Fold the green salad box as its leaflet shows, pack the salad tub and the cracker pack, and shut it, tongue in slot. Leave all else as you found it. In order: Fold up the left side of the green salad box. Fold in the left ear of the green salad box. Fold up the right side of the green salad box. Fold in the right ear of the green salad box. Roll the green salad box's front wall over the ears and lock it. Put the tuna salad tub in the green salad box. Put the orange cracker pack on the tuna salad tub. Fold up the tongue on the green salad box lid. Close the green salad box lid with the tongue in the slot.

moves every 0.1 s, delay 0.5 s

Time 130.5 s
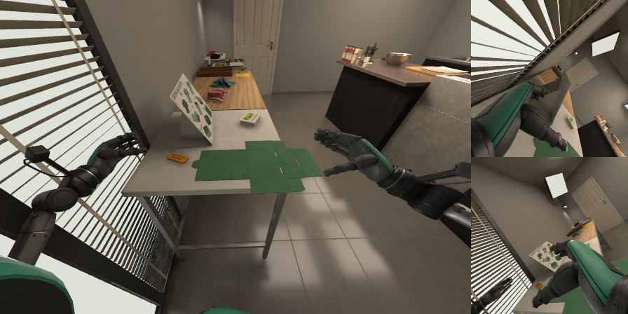C540 R553561323401508515512465593096t515488623i521606624m504606625r487607622l472604602e622557214 L420567345575505566566497425096t515512623i521394624m504394625r487393622l472396602e404594215 E511535

hold
B500499501
B500497503
B501493507
B501489510
B501485514
B501481517
B502477521
B503474524
B503471527
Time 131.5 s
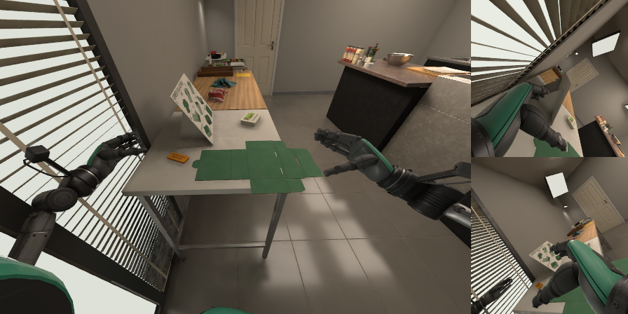C540 R553561323401508515511465593096t515488623i521606624m504606625r487607622l472604602e622557214 L420568345575504566566497425096t515512623i521394624m504394625r487393622l472396602e405594215 E511535

B503467531
B504463534
B504460537
B504457539
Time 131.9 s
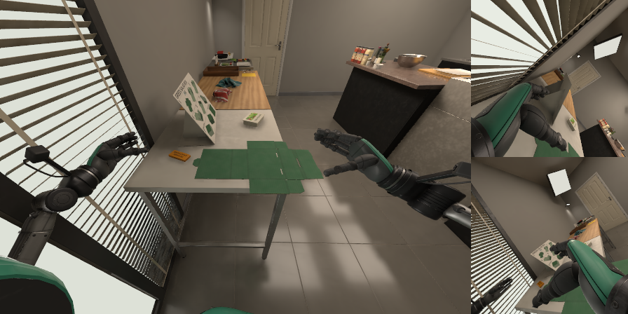C540 R553561323401508515511465593096t515488623i521606624m504606625r487607622l472604602e623557215 L420567345575504566566497425096t515512623i521394624m504394625r487393622l472396602e406594214 E511535

B505455543
B506452545
B506449548
B506445550
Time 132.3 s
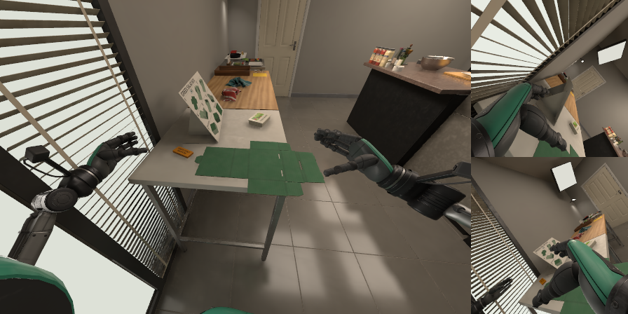C540 R553561323401508515511465593096t515488623i521606624m504606625r487607622l472604602e624557216 L420567345575504566566497425096t515512623i521394624m504394625r487393622l472396602e407594214 E511535

B507443553
B507441555
B508439557
B508437558
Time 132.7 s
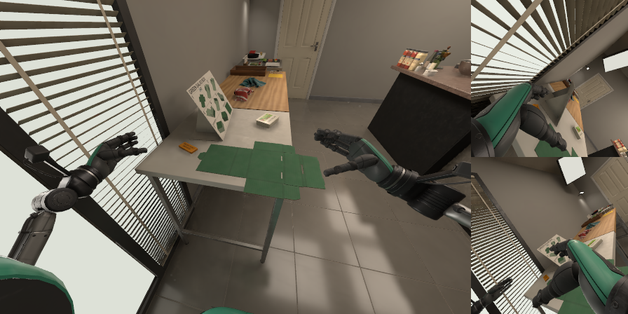C540 R553561323401508515511465593096t515488623i521606624m504606625r487607622l472604602e625557216 L420568345575504566566497425096t515512623i521394624m504394625r487393622l472396602e407594213 E511535

B508436560
B508434562
B509433563
B509431564
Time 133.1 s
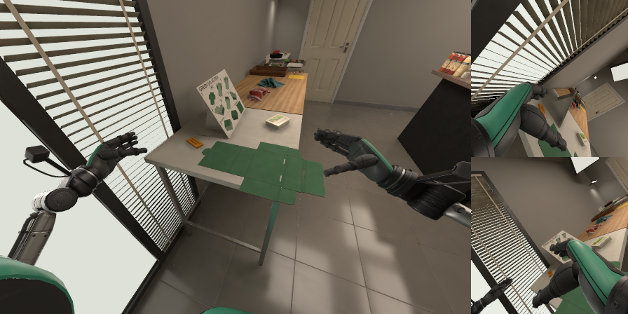C540 R553561323401508515512465593096t515488623i521606624m504606625r487607622l472604602e622557214 L420567345575504566566497425096t515512623i521394624m504394625r487393622l472396602e404594216 E511535

B509430565
B509429566
B509429566
B509429566
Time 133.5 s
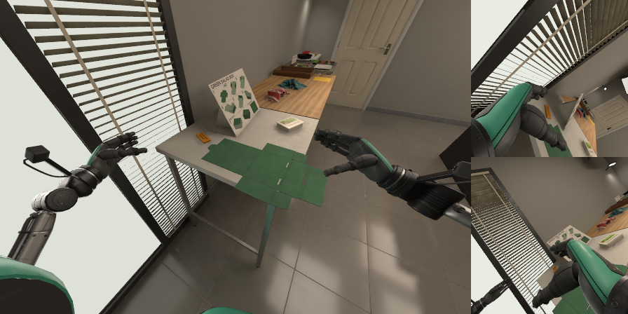C540 R553561323401508515511465593096t515488623i521606624m504606625r487607622l472604602e625557217 L420567345575504566566497425096t515512623i521394624m504394625r487393622l472396602e408594213 E511535

B510429567
B510429567
B510428567
B509429566
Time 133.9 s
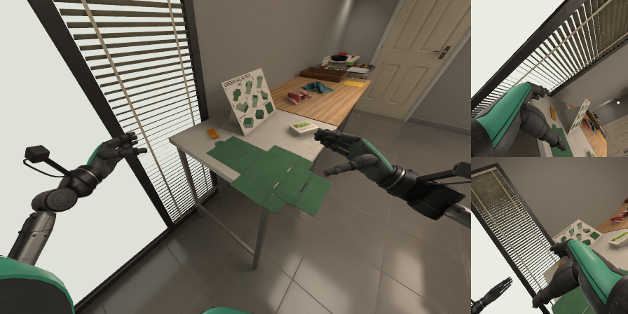C540 R553561323401508515511465593096t515488623i521606624m504606625r487607622l472604602e625557217 L420567345575505566566497425096t515512623i521394624m504394625r487393622l472396602e408594213 E511535

B509429566
B509431565
B509431564
B509433562
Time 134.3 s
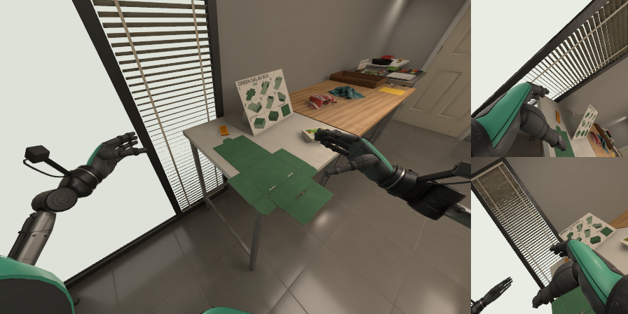C540 R553561323401508515511465593096t515488623i521606624m504606625r487607622l472604602e622557214 L420567345575504566566497425096t515512623i521394624m504394625r487393622l472396602e404594216 E511535

B508434561
B508436560
B508437559
B508439557
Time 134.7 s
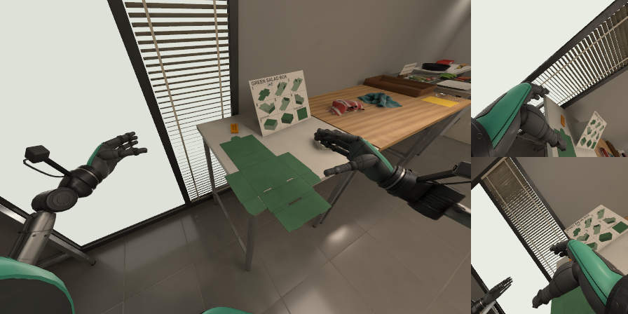C540 R553561323401508515511465593096t515488623i521606624m504606625r487607622l472604602e622557215 L420567345575504566566497425096t515512623i521394624m504394625r487393622l472396602e404594216 E511535

B507442554
B506444552
B506446550
B506449548
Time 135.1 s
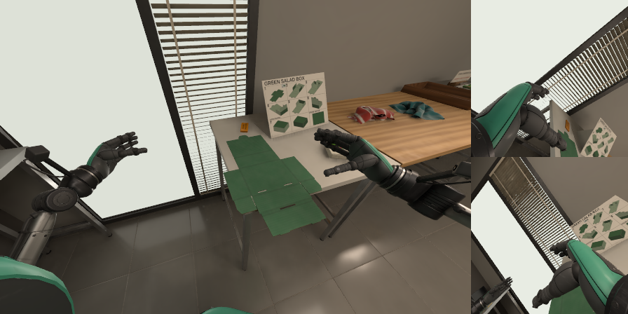C540 R553561323401508515511465593096t515488623i521606624m504606625r487607622l472604602e625557217 L420567345575505566566497425096t515512623i521394624m504394625r487393622l472396602e407594213 E511535

B506452545
B505455542
B504457539
B504461537
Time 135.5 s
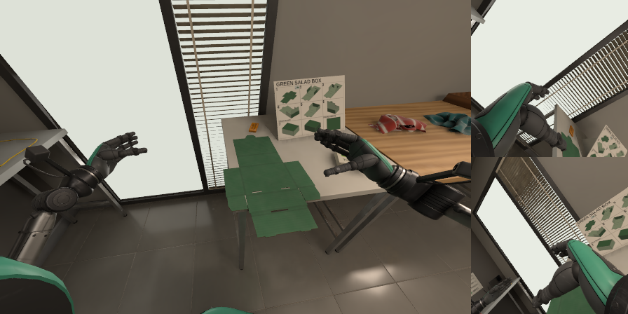C540 R553561323401508515512465593096t515488623i521606624m504606625r487607622l472604602e621557214 L420567345575505566566497425096t515512623i521394624m504394625r487393622l472396602e404594215 E511535

B504464534
B503468530
B503471527
B503474524
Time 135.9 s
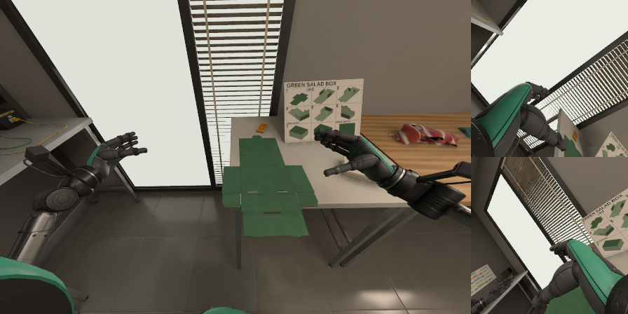C540 R553561323401508515512465593096t515488623i521606624m504606625r487607622l472604602e623557215 L420567345575505566566497425096t515512623i521394624m504394625r487393622l472396602e406594214 E511535

L499500500 B502478520
B501482517
B501485514
B501489510
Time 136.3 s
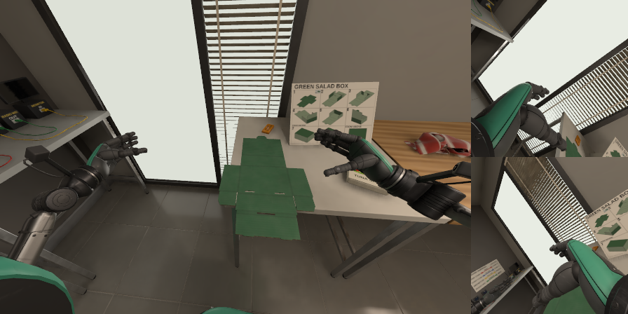C540 R553561323401508515512465593096t515488623i521606624m504606625r487607622l472604602e621557214 L420567345575505566566497425096t515512623i521394624m504394625r487393622l472396602e404594215 E511535

B500493506
hold
hold
hold
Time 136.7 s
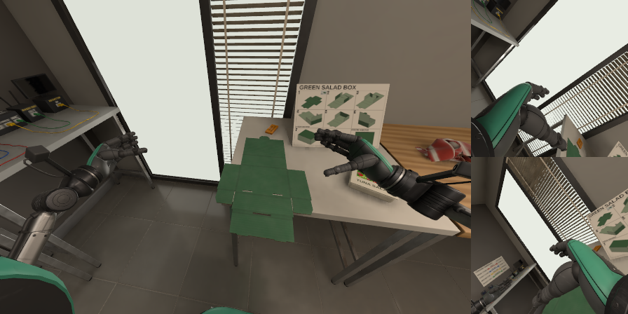C540 R553561323401508515512465593096t515488623i521606624m504606625r487607622l472604602e622557215 L420567345575505566566497425096t515512623i521394624m504394625r487393622l472396602e404594215 E511535

hold
hold
hold
E494502
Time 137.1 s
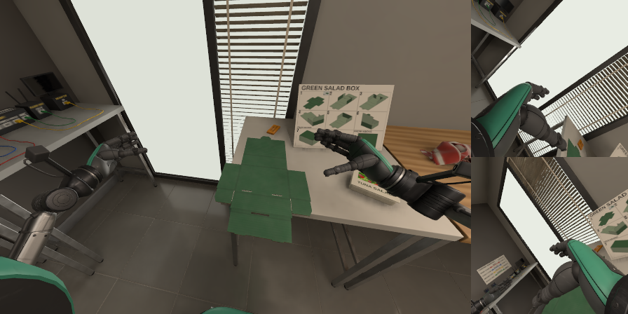C540 R553561323401508515512465593096t515488623i521606624m504606625r487607622l472604602e621557214 L420567345575505566566497425096t515512623i521394624m504394625r487393622l472396602e404594215 E511535

E477508
E458514
E452516
E463512
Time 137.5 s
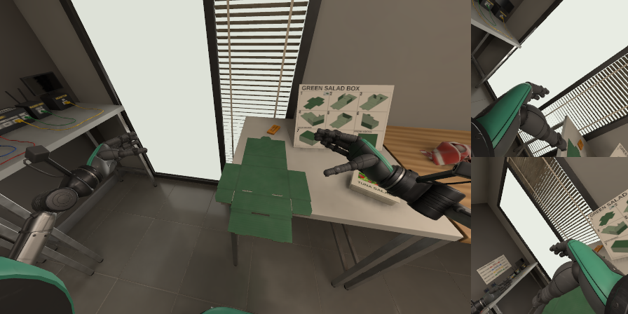C540 R553561323401508515512465593096t515488623i521606624m504606625r487607622l472604602e622557214 L420567345575505566566497425096t515512623i521394624m504394625r487393622l472396602e404594215 E511535

hold
hold
hold
hold
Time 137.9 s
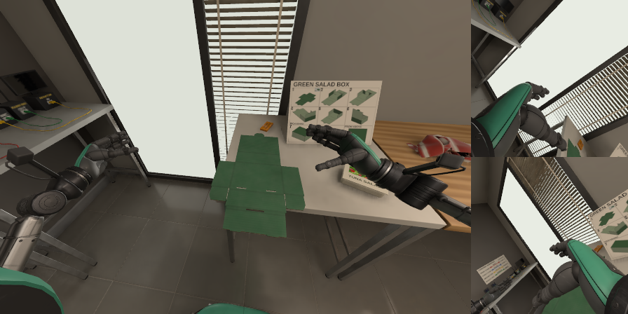C542 R543560328400508506503465594096t515488623i521606624m504606625r487607622l472604602e622556226 L409567337569505573573497431096t515512623i521394624m504394625r487393622l472396602e405593207 E506537

hold
hold
hold
Ri499500500m500492500r500498500
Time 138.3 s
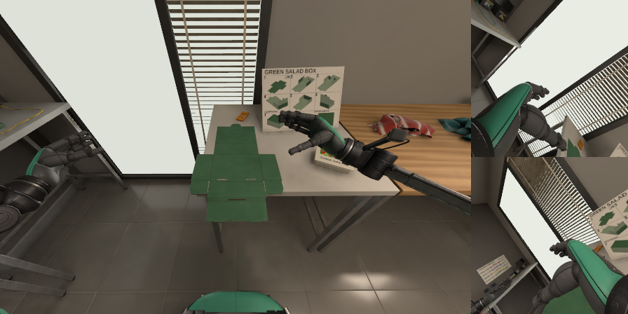C544 R533559332400508496493465593096t515488623i521606624m504606625r487607622l472604602e621555239 L398566328561505579579497439096t515512623i521394624m504394625r487393622l472396602e407592198 E500539

Ri497500500m500470494r500475500l501490505
Ri495500500m501447474r501445484l504460505
Ri495500500m502449453r502441458l507438483
Rm502471458r502463446l506449456
Rr501488463l503477457
Rm500499492l500498474
Rm500500498r500501497l500500494
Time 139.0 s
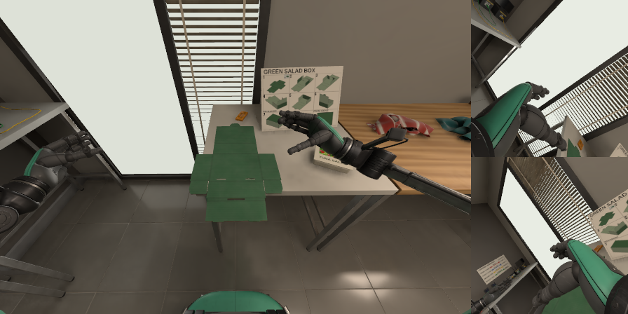C544 R533559332400508496493465593086t515488623i518605624m504573617r488577620l473589609e621555239 L398566328561505579579497439096t515512623i521394624m504394625r487393622l472396602e407592198 E500539

Rm500500499r501500499l501500498
Rl501500498
Rr500500499 Li499500500m500507500r500502500
Li497500500m500533494r500520501l501508504
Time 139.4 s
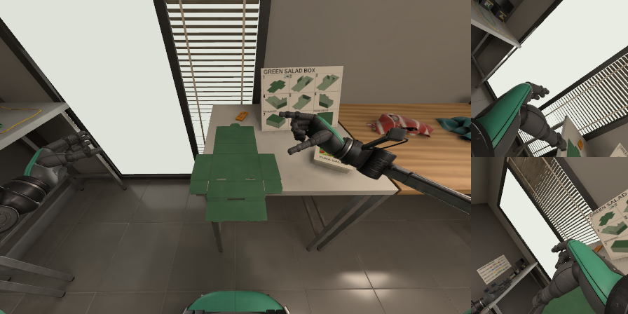C544 R533559332400508496493465593072t515488623i515605624m506544576r490540568l479538566e621555239 L398566328561505579579497439096t515512623i521394624m504394625r487393622l472396602e407592198 E500539

Li495500500m501555473r501551487l503537506
Li495500500m502550457r502562457l507561486
Lm502527461r502541448l506553460
Lr502514463l505526456
Lm500503492r501501487
Lm500500495
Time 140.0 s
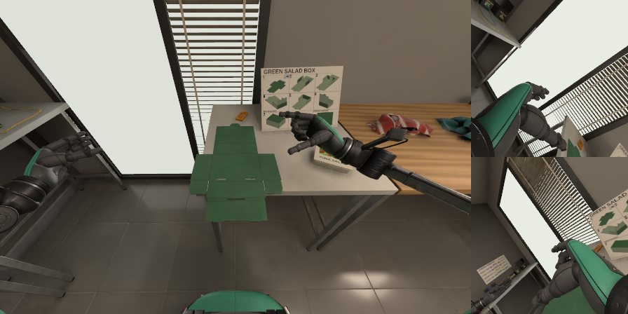C544 R533559332400508496493465593072t515488623i515605624m506544574r490540566l479539560e621555239 L398566328561505579579497439091t515512623i519394624m504417622r487407623l473401605e407592198 E500539

Lm500500496r500500498
Ll500500498
R500500501 Lr500500498
R499500504501502499500 Lr500500498l500500498
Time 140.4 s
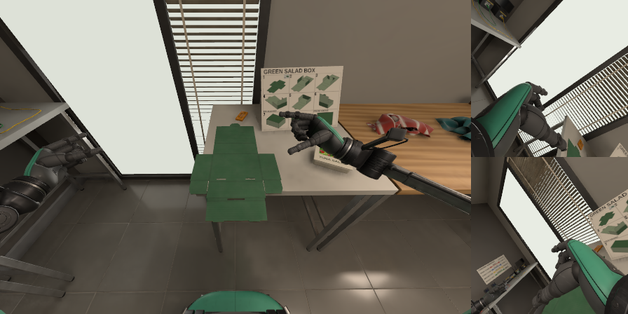C544 R533559332400508496493465593072t515488623i515605624m506544574r490540566l479539560e621555239 L398566328561505579579497439072t515512623i515395624m506456580r490460572l479462571e407592198 E500539

R499501510503505498500
R498502517506509496500
R497505524507513494500e494511508 Ll500499499
R496507530508516492500e492513511
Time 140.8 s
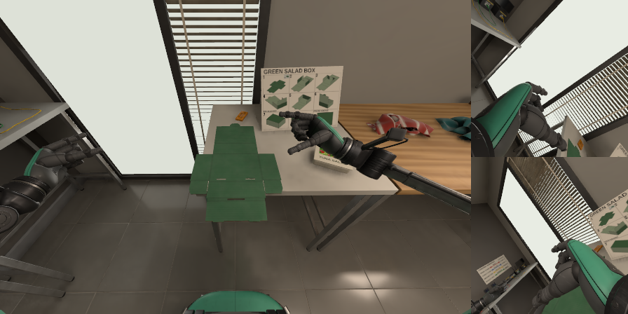C544 R533559332400508496493465593072t515488623i515605624m506544574r490540566l479539560e621555239 L398566328561505579579497439072t515512623i515395624m506457574r490460568l479462562e407592198 E500539

R495510535507518488500e489516514
R494514537506519485500e486519515
R492518537505519481500
R489523535503518478500e480521519
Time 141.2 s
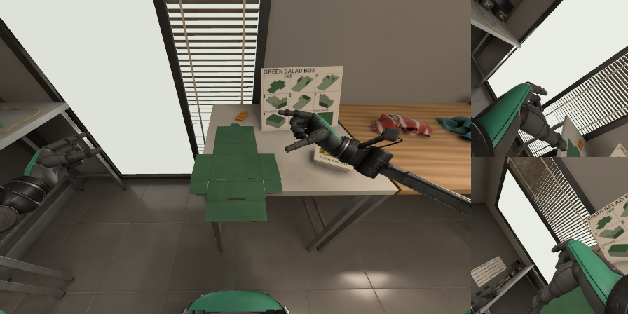C544 R532560338401512505500460592072t515488623i515605624m506544574r490540566l479539560e619558241 L398566328561505579579497439072t515512623i515395624m506457574r490460567l479462561e407592198 E500539

R486528531500515474500e477522521
R483531525497511471500e475521522
R479534517494505469500e473519522
R475533508493500468500e471516522
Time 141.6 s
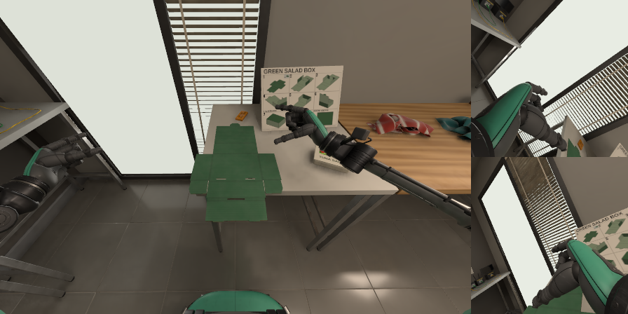C544 R530564351407525527512451586072t515488623i515605624m506544574r490540566l479539560e616563246 L398566328561505579579497439072t515512623i515395624m506457574r490460566l479461560e407592198 E500539

R473531499492495468500e471514521
R472528491491490469500e471511520
R473524486491487471500e473508520
R476518484492484473500e475505518
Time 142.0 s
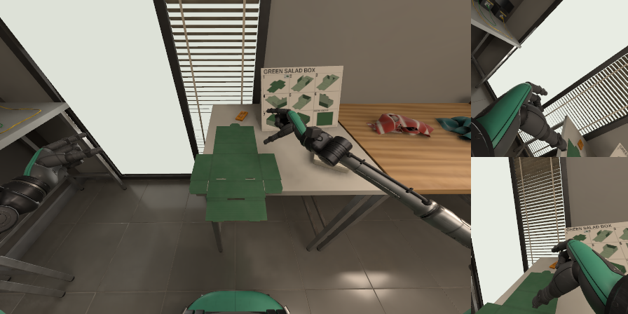C544 R526577364428553544511446584072t515488623i515605624m506544574r490540566l479539560e607571254 L398566328561505579579497439072t515512623i515395624m506457574r490460566l479461560e407592198 E500539

R482513483493484476500e478503516
R488507485494485479500e482500514
R493504487495488483500e486498511
R496502490496491488500e490498508
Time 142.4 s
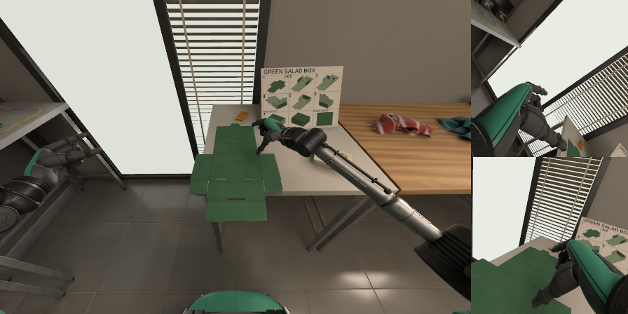C544 R516591364456584533484457589072t515488623i515605624m506544574r490540566l479539560e595577263 L398566328561505579579497439072t515512623i515395624m506457574r490460566l479461560e407592198 E500539

R497500494497494493500e494499505
R499500497
hold
hold
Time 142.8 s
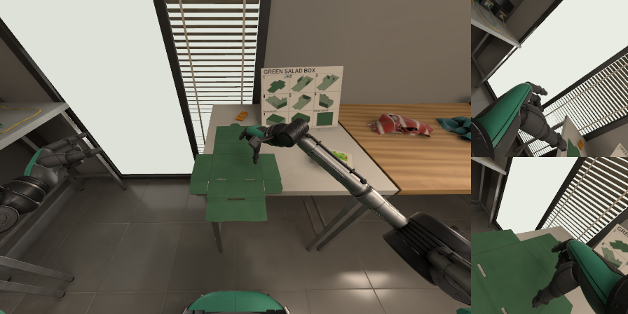C544 R509597357482597517453476585072t515488623i515605624m506544574r490540566l479539560e586579269 L398566328561505579579497439072t515512623i515395624m506457574r490460566l479461560e407592198 E500539

R500500500
hold
Rt500501501i500494502 Lt500498501i500506502
R500501500t500507502i500487502 L505503503503504505500t500493502i500513502
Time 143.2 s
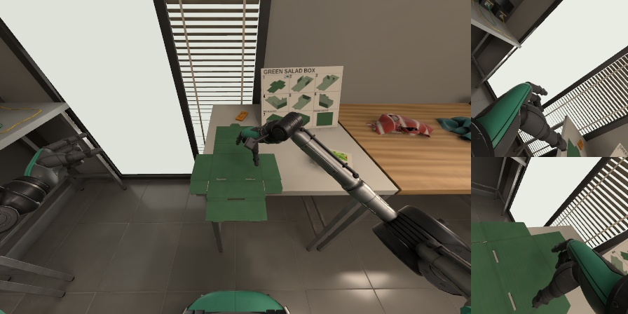C544 R508598354492599511442486581072t515488623i515605624m506544574r490540566l479539560e583578272 L398566328561505579579497439072t515512623i515395624m506457574r490460566l479461560e407592198 E500539

R500502500t500512501i500484498 L512506507506508511500t500488501i500516498
R500503500t500512501i500488496 L515509510507511514500t500487501i500512496e469477500
R500503500t500509499i500491489 L515510511507511514500i500509489e484492510
R500503500t500508495i501489485 L515510511507511514500i500504492e506512519
R500504500t500510488i501490487 L517510511508511515500i500503492e519524524
R501503500t501511483i502490493 L518508511509512515500t500500497i500504493
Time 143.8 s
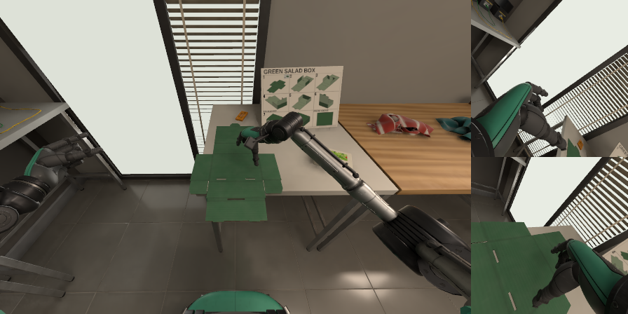C544 R508598354492599511443486581063t515492624i515595626m506544574r490540566l479539560e583578272 L399566329564505577577502436063t515508624i515405626m506457574r490460566l479461560e402589197 E500539

R500504500t501510487i501491499 L518508511508512515500t500495493
R500503500t501511493i501488500 L518508510508512515500t500490485
R500503499t501511498i501488500 L517508510508511516500t501488491i500503500r500500499l500500499
R500503499t501511499i501495500 L517508510508511515500t499502500i500500499
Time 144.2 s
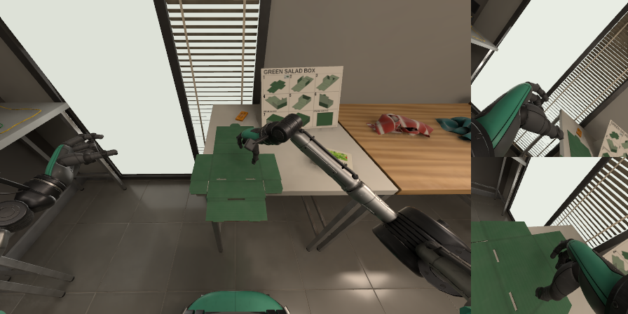C544 R508600354492599511443486581040t515506622i516578611m506544574r490540566l479539560e583579271 L406571333574511567563523426044t515496626i515417615m506457574r490460566l479461560e402591203 E500539

R500503500t501508500i501495500 L518508511508512515500t499501498
R500503501t500506500 L518509511508512515500t499498498i500502499
R500503500t500507500 L517508511508512515500t500487495i501510498m500500497r500499498l500500498
R500503500t500499498i500496498 L517508510508512515500t501499495i500499500m500499500r500500501l500500501
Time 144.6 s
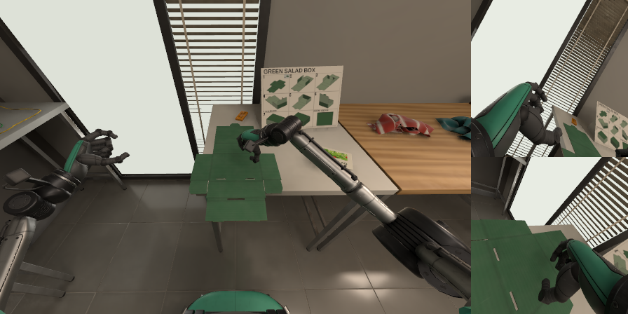C544 R508601354492599511443486581020t517520607i517566608m506544574r490540566l479539560e583579271 L414574337581520555543544421034t516488615i516421609m506457574r490460566l479461560e407596214 E500539

R500503500t500498500i500499500 L518507510508511515500t501502496m500500501r500500501
R500503500t500502500 L518508510507511515500
R500503499t500503501 L518508510507511515500t500502499
R500503500t500504500 L518507510508512515500
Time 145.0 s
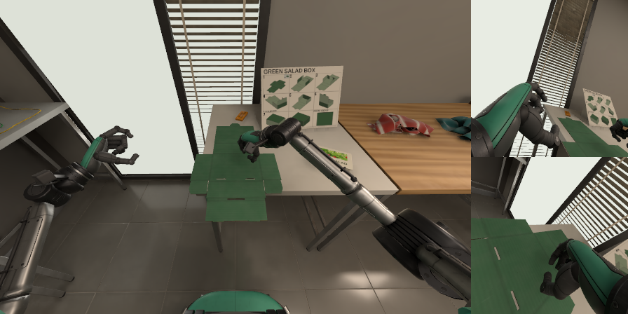C544 R508602354492599511443486581006t517531607i519559608m506544574r490540566l479539560e583579270 L421578341584531545519560422031t515486613i516423608m506457574r490460565l479461559e407597225 E500539

R500503500t501505497i501494497m500500498r500500499l500501498 L519507510508512515500
R500503500t500501500i500501500m500500501r500500501l500501500 L519508510508512515500
R500503500m500500501r500500501 L519508510508511515500
R500503500i499503501m500500501l500500501 L519507510508511515500
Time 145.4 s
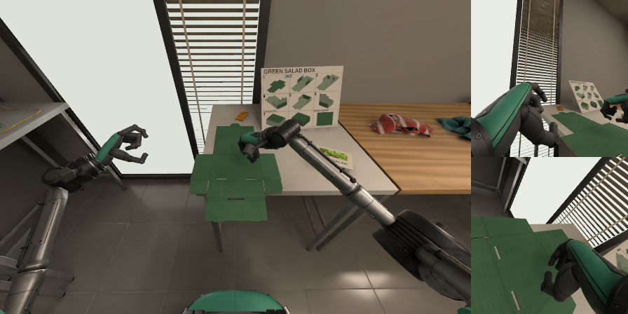C544 R508604354492599511443486581004t517532607i519558608m506544574r490540566l479539560e583580270 L429582345582544535493570429031t516485608i516421608m506457574r490460566l478461560e406595234 E500539

R500503499 L519507510508512515500
R500503499 L519508510508512515500
R501503500 L519508509508512515500
R500503500 L519508509508511515500
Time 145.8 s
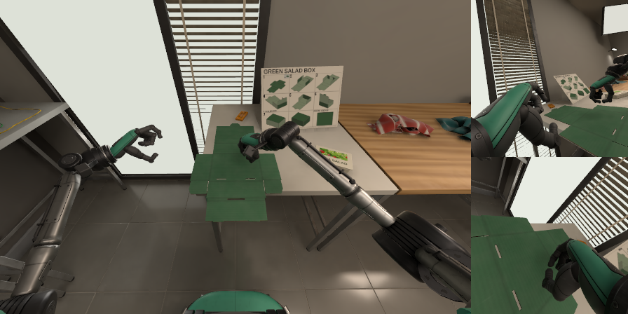C544 R508605354492599511443486581000t518536606i519557607m506543574r490540566l479539559e583580270 L436586348577557527467573441031t516485608i516421608m506457575r490460566l478461560e405592244 E500539

R500503500 L519508509508511514500
R500503500 L519516507506508510500
R500503500 L518527503503504506500
R500503500 L518535501
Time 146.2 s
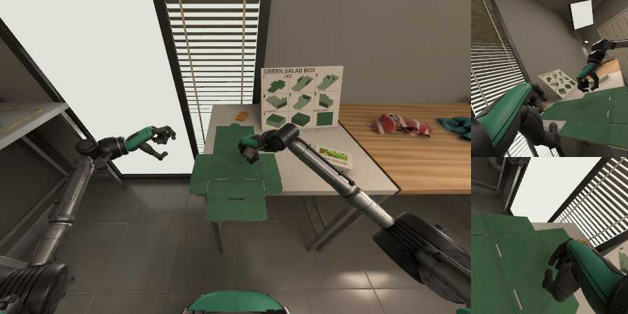C544 R508606354492599511443486581001t517535607i518558608m506544574r490540567l478539560e583581269 L443589352569568523446571455031t516485608i516421608m506457575r490460566l478461560e405589252 E500539

R500503500501500500500 L517537500
L512526499500500500500
L505512499
hold
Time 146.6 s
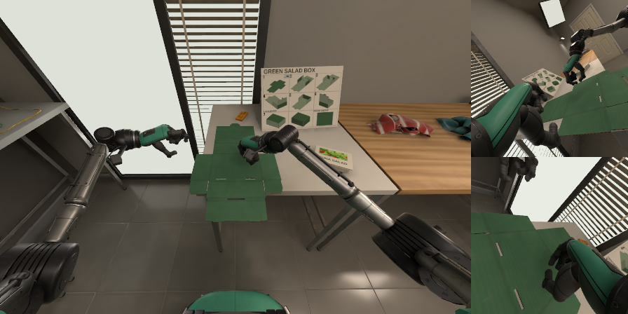C544 R508608354492599511443486581001t517535607i518558608m506544574r490540567l478539560e583581269 L451596356559578521427562472031t516485608i516421608m506457575r490460566l478461560e409586260 E500539

hold
hold
hold
R500506499
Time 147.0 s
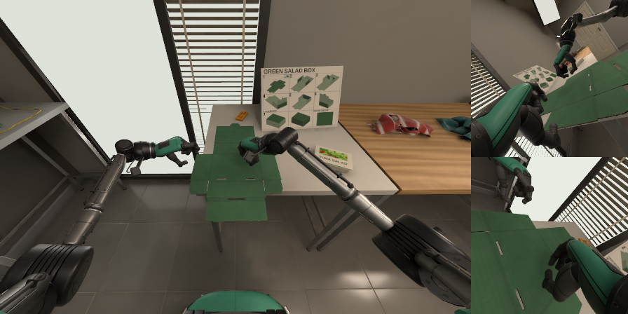C544 R508609354492599512443486581001t517535607i518558608m506544574r490540567l478539560e583581268 L456608356558579521426562473031t516485608i516421608m506457575r490460566l478461560e412588259 E500539

R499512498500501500500
R499516498
R499514499
R499509499
hold
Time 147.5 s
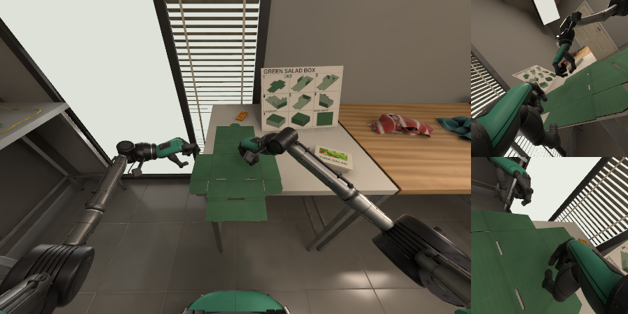C544 R508609354492599512443486581001t517535607i518558608m506544574r490540567l478539560e583581268 L456608356558579521426562473031t516485608i516421608m506457575r490460566l478461560e412588259 E500539

hold
hold
R501501500
R501503500
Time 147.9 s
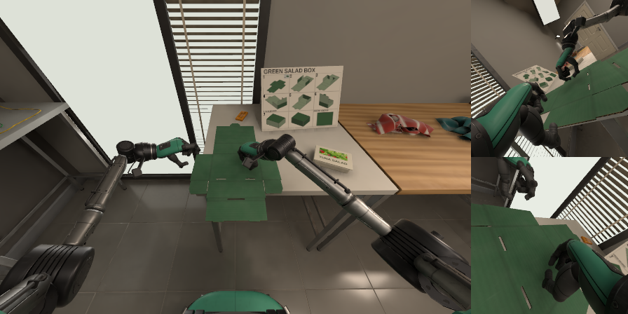C544 R508615353492599512443486581001t517535607i518558608m506544574r490540567l478539560e583583267 L456608356558579521426562473031t516485608i516421608m506457575r490460566l478461560e412588259 E500539

R500504500
R500504500
R500504500
R500505500
R500505500
R500504500
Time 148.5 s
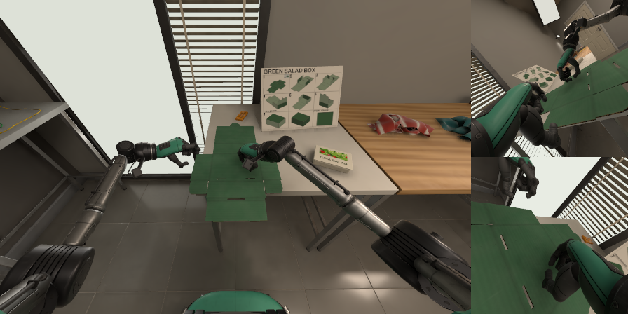C544 R508616353492599512443486581001t517535607i518558608m506544574r490540567l478539560e582584266 L456608356558579521426562473031t516485608i516421608m506457575r490460566l478461560e412588259 E500539

R500504500
R500504500
R500500500
R500499500
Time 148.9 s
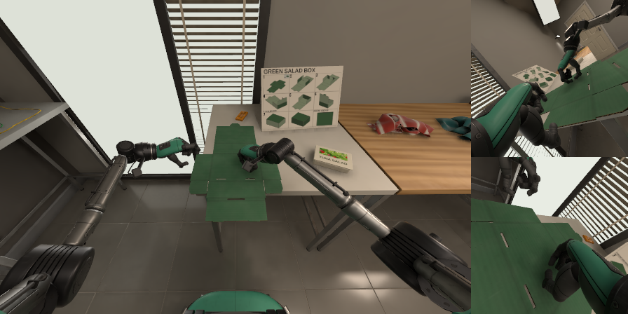C544 R508618353492599512443486581001t517535607i518558608m506544574r490540567l478539560e582584266 L456608356558579521426562473031t516485608i516421608m506457575r490460566l478461560e412588259 E500539

hold
hold
hold
hold
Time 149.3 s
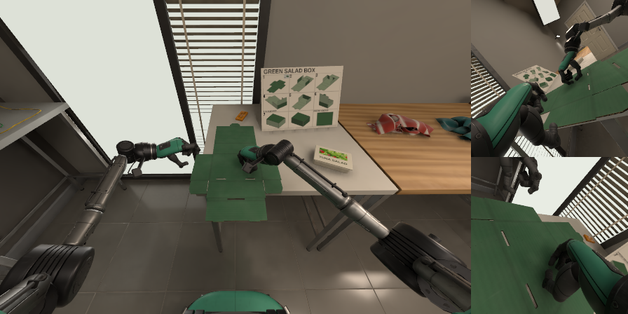C544 R508619354492599512443485581001t517535606i518558608m506544574r490540567l478539560e582584266 L456608356558579521426562473031t516485608i516421608m506457575r490460566l478461560e412588260 E500539

hold
R500502500
R500505500
R500508499
R500510500
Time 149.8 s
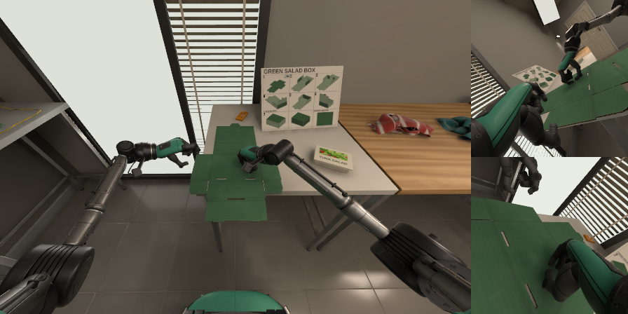C544 R508619353492599512443486581001t517535606i518558608m506544574r490540567l478539560e582584266 L456608356558579521426562473031t516485608i516421608m506457575r490460566l478461560e412588259 E500539

R500511500
R500512500
R500513500t501499503
Rt501498504
hold
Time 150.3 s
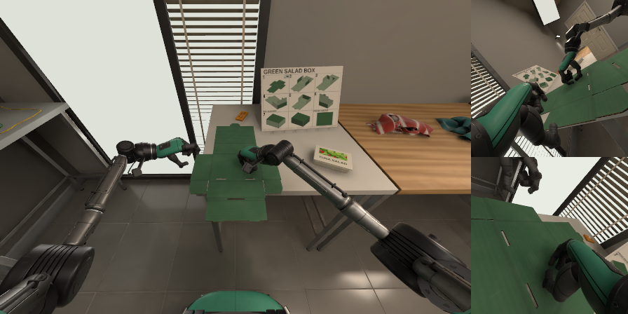C544 R508620354492599512443485581000t517536605i518558608m506544574r490540567l478539560e582585266 L456608356558579521426562473031t516485608i516421608m506457575r490460566l478461560e412589260 E500539

hold
R500513501t501497505 L500515502
R500515501 L500528501
Rt502496505 L504532501
Rt502496506 L509525502
L515516502
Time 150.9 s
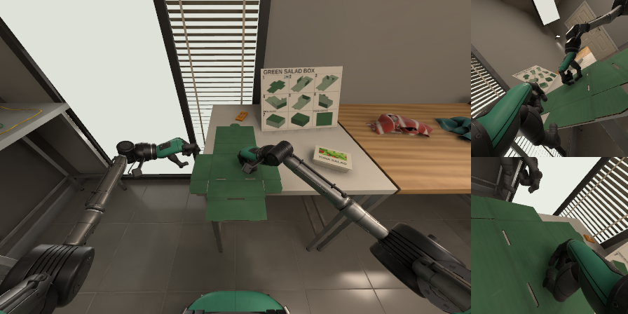C544 R508620354492599512443485581000t517537604i518558608m506544574r490540567l478539560e582585266 L456608356558579522426562473031t516485608i516421608m506457575r490460566l478461560e412589260 E500539

Rt502495506 L517506502
Rt501495506 L514494502500501500500
L508485503
Rt501494507 L506477503500498500500
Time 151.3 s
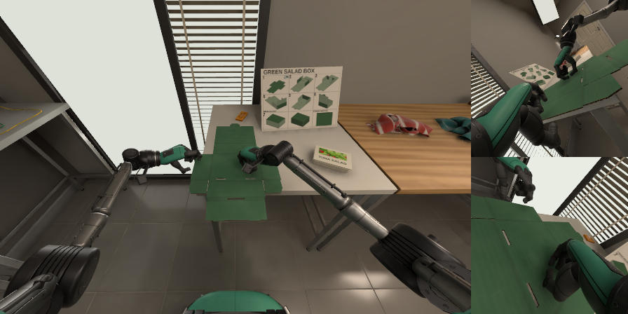C544 R508620354492599513443485581000t517537605i518558608m506544574r490540567l478539560e582585267 L458618356558579522426562473031t516485608i516421608m506457575r490460566l478461560e416590261 E500539

L508473503499496500500
Rt501494507 L514470503500492499500
Rt502493507 L521471505501489498500
L526477505501485497500
